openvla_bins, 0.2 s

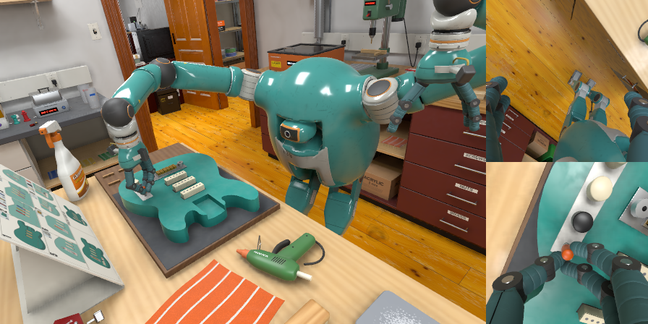R -283 74 852, 10 83 55, 34 -54 77, 0, tips 0 -11 145, 12 11 146, -12 0 143. L 386 -78 608, 11 87 47, -99 3 16, 126, tips 0 75 145, 12 -74 147, -12 -74 147. Base. Camera 1397, -11 -87 -48

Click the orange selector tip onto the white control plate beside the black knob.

128 131 130 128 128 128 0 128 129 128 128 128 128 128 127 128 128 128 128 128 128 128 255 128 128 128 128 128 128 128 128 128 128 128 128
